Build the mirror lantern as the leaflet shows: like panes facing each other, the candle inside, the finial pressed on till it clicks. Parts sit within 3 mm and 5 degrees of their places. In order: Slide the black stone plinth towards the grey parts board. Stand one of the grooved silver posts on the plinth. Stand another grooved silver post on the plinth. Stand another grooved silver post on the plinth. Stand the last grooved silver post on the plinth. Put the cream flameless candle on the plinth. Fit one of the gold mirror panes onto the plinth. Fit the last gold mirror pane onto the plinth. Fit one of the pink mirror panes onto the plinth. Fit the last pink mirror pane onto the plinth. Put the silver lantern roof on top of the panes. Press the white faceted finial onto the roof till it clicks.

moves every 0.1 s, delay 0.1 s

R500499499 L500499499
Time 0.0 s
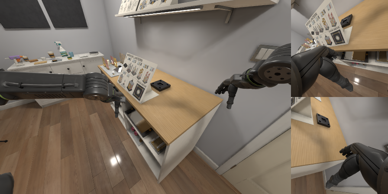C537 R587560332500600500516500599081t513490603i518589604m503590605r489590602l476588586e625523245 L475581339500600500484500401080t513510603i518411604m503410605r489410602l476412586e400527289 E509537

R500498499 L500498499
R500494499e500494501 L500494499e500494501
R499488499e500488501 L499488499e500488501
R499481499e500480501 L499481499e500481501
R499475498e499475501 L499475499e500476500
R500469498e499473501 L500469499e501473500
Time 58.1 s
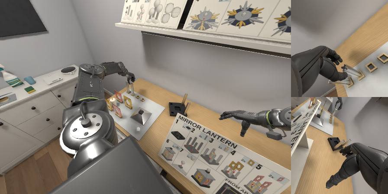C544 R609604312500600500455500589081t513490603i518589604m503590605r489590602l476588586e613549219 L474625431500600500439500421031t512483605i518439605m504439605r489438602l477436592e445557344 E552544

L500510498
hold
hold
hold
Lt500495500i500505500m500505500r500506500l500505500
hold
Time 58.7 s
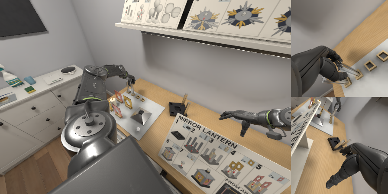C544 R609604312500600500455500589081t513490603i518589604m503590605r489590602l476588586e613549219 L474630431500600500439500421031t512483605i518439605m504439605r489438602l477436592e447559345 E552544

Lt500495500i500506500m500505500r500506500l500505500
Lt500495500i500506500m500505500r500506500l500505500
Lt500496500i500506500m500505500r500506500l500505500
Lt500496500i500506500m500505500r500506500l500505500
Lt500501500i500503500m500505500r500506500l500506500
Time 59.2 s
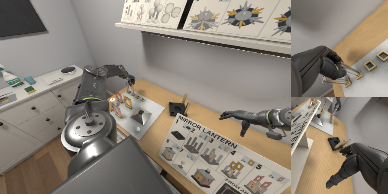C544 R609604312500600500455500589081t513490603i518589604m503590605r489590602l476588586e613549219 L474630431500600500439500421016t513476605i518447606m504447605r489447603l477444592e447559345 E552544

Lt500496499i500502499m500501499r500505500l500507500
Lt501490497i499504498m500501499
Lt502483495i499506497m500502498
L500496498t502483495i499508497m500504498
L500490497t501486495i500509497
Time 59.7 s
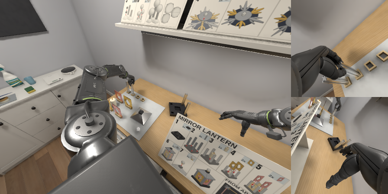C544 R609604312500600500455500589081t513490603i518589604m503590605r489590602l476588586e613549219 L474630431500600500439500421013t513474604i517449605m504448605r489454603l476452592e447559345 E552544

L501481497t501487496m500505498
L503474496
L509474492500498500500
L518480485500496500500
L530489477500494500500
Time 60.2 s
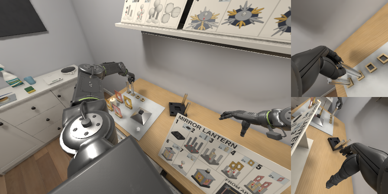C544 R609604312500600500455500589081t513490603i518589604m503590605r489590602l476588586e613549219 L476622430500600500440500420013t513474604i518449605m503448605r489454603l476453592e442555343 E552544

L542494470500493500500
L550496465500491500500
L554496462500490500500
L556497461500490499500
Re498501502 L556497461500490499500e512495507
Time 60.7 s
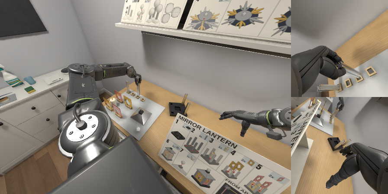C544 R609604312500600499455500589081t513490603i518589604m503590605r489590602l476588586e613549219 L493620418499600500449499414013t513474604i518449605m503448605r489454603l476453592e438554341 E552544

L555498461500490499500e517495510
L555497462500489499500e523494512
L555498462500489500500e529495514
L555497462500489500500e536494515
L555497461500490500500e541494515
